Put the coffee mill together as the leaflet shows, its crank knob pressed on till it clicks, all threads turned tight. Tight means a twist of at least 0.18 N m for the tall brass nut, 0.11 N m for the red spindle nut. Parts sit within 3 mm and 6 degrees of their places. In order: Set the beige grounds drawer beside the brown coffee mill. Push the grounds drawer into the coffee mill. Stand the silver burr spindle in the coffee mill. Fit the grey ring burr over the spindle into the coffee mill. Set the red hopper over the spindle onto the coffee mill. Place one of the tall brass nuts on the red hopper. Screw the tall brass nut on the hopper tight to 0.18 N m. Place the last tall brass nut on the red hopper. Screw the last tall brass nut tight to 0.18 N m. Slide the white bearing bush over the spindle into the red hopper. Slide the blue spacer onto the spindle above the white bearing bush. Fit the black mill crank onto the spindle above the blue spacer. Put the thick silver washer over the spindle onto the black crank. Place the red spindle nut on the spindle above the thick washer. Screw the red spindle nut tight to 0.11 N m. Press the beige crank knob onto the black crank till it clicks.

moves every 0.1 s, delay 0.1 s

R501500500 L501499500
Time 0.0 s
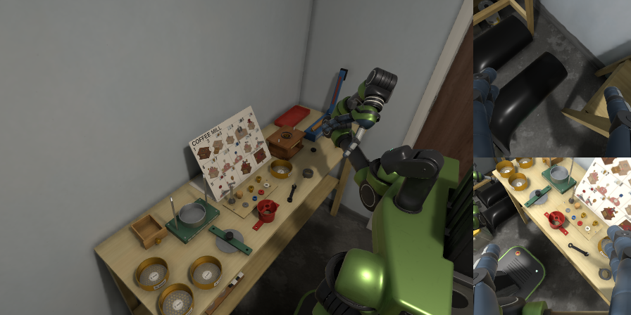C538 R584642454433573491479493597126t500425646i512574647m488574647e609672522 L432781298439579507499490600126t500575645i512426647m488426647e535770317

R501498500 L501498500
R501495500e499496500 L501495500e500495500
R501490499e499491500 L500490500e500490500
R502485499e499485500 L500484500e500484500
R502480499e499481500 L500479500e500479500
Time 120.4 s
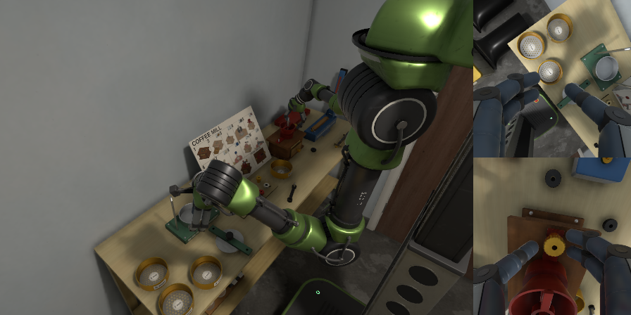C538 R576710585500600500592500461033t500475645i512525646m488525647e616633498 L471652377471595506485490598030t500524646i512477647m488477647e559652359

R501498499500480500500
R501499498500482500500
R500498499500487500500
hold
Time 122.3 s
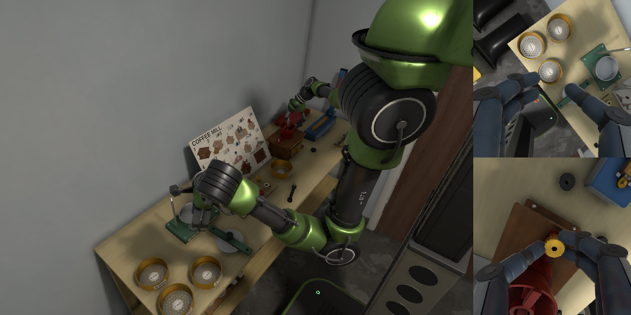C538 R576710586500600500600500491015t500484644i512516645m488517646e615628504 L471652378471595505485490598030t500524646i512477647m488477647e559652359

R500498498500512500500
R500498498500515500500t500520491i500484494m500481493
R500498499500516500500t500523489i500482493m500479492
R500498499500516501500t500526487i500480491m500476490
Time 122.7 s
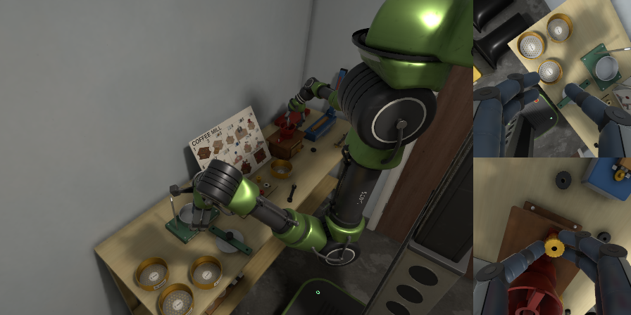C538 R576710586500600500598500479015t500484644i512516646m488517646e616630501 L471652378471595505485490598030t500524646i512477647m488477647e559652359

R500498498500516501500t500527486i500479491m500475489
R500498498501516500500
R500498498501513500500
hold
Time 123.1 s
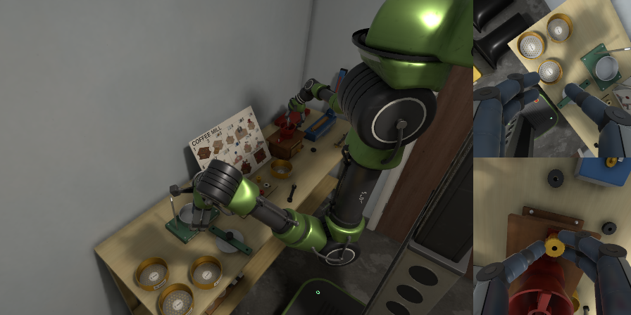C538 R576710586500600500592500461015t500484644i512516646m488517646e616633498 L471652378471595505485490598030t500524646i512477647m488477647e559652359

R501498499500504500500
hold
hold
hold
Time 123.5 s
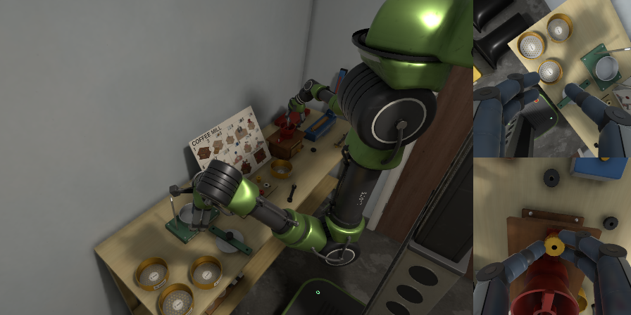C538 R576710585500600500589500455014t500484644i512516646m488515646e616634497 L471652377471595506485490598030t500524646i512477647m488477647e559652359

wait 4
R501497500501507501500i500478489m500477489
R501497500501513501500
R501497500500516501500
R501497500500516500500
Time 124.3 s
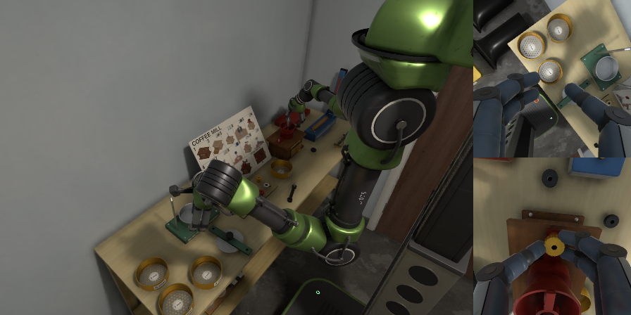C538 R576710585500600500586500450014t500484644i512516646m488515646e616635495 L471652377471595506485490598030t500524646i512477647m488477647e559652359

R501497499500512500500
hold
hold
Ri500480491
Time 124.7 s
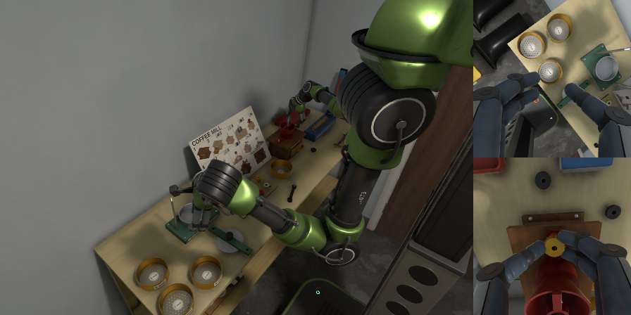C538 R577710586500600500578500437014t500484644i512515645m488516646e616636494 L471652378471595505485490598030t500524646i512477647m488477647e559652359

hold
Rt500520491i500485494m500481492
Rt500507497i500495498m500493498
Rt500499500i500501500m500501500
Rt500498500i500502500m500502500
Rt500498500i500503500m500503500
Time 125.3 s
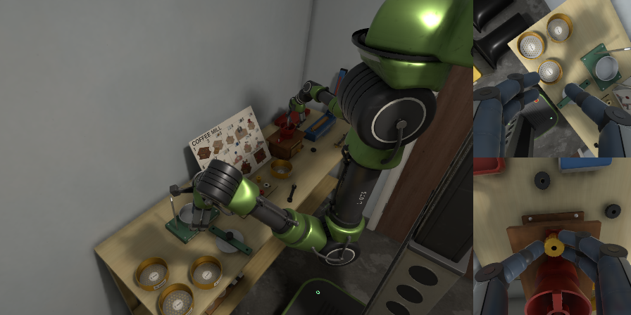C538 R577710586500600500578500437018t500482644i512517646m488518647e616636494 L471652378471595506485490598030t500524646i512477647m488477647e559652359

Rt500497500i500503500m500504500
Rt500494500i500506500m500506499
Rt500493501i500507501m500505500
Rt500496501i500505501
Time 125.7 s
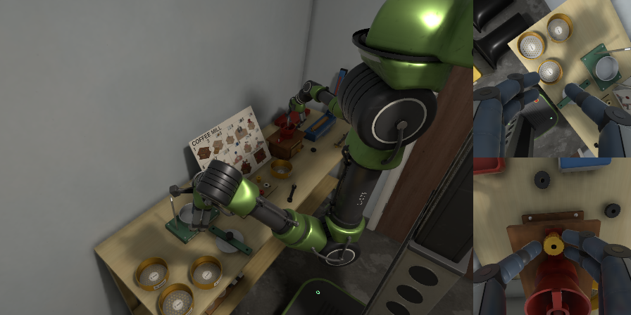C538 R577709586500600500578500437028t500477644i512522646m488523646e616636494 L471652377471595506485490598030t500524646i512477647m488477647e559652359

Rt500498501
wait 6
R501497499
R501488499
R501476499
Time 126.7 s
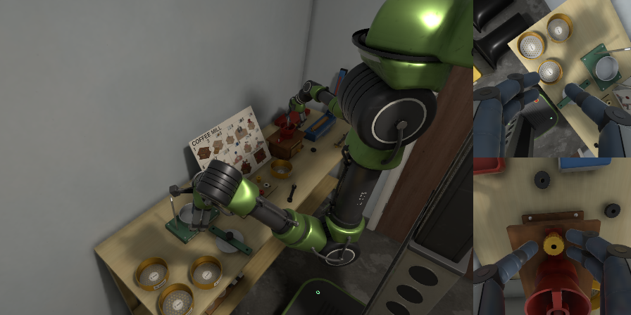C538 R577709586500600500578500437034t500474645i512525647m488525647e616636494 L471652377471595506485490598030t500524646i512477647m488477647e559652359

R500460498
R498449496501499501500
R492447485505497502500
R486453473509494504500
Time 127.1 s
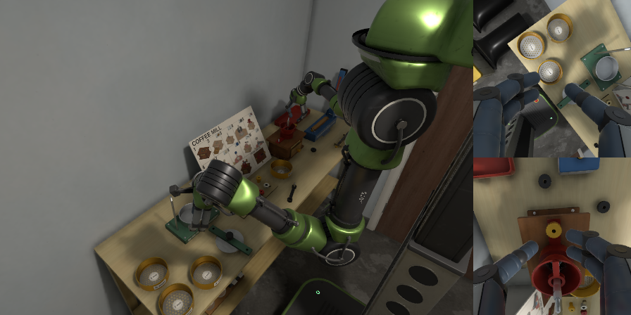C538 R576695585499600501578501437034t500474645i512525647m488525647e616637491 L471652377471595505485490598030t500524646i512477647m488477647e559652359

R479464461513492506500
R475475454515490507500
R472485448515489508500
R469492446514488508500
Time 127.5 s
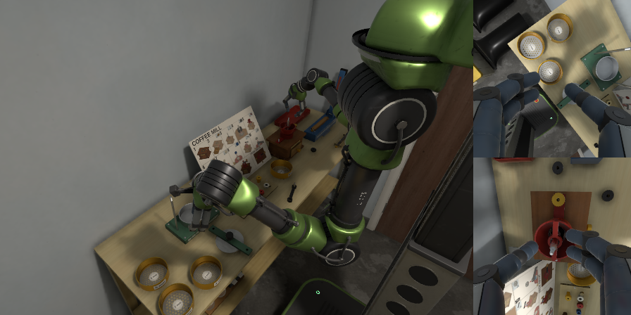C538 R568683573492598517583516447034t500474645i512525647m488525647e619645477 L471652377471595505485490598030t500524646i512477647m488477647e559652359

R468499445511487506500
R468505446508487505500
R468512447504487503500
R469517448501488502500
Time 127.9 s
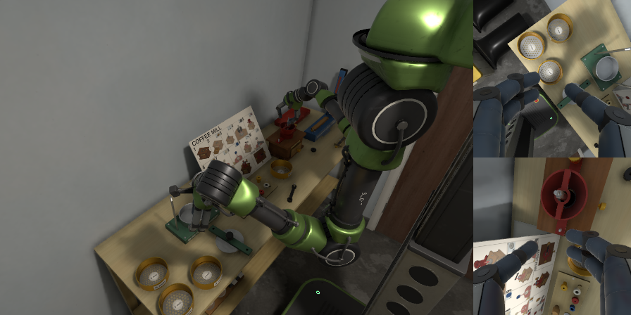C538 R556683554482594528589528463034t500474645i512525647m488525647e623650459 L471652377471595506485490598030t500524646i512477647m488477647e559652359

R469521449499488500500
R470524450498488499500
R471528452497488497500
R472530453496489496500
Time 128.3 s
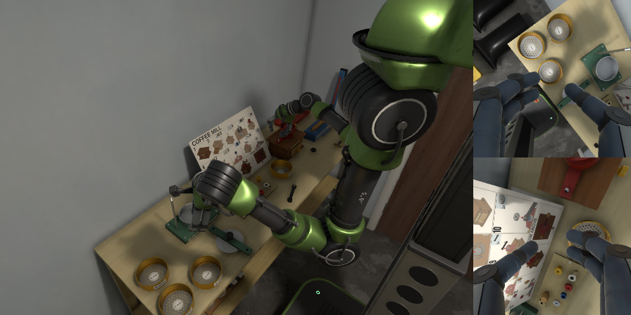C538 R545691536478595524593527476034t500474645i512525647m488525647e626652451 L471652377471595506485490598030t500524646i512477647m488477647e559652359

R472534455494489494500
R473537457493489492500
R474539460492490491500
R475541461491491490500
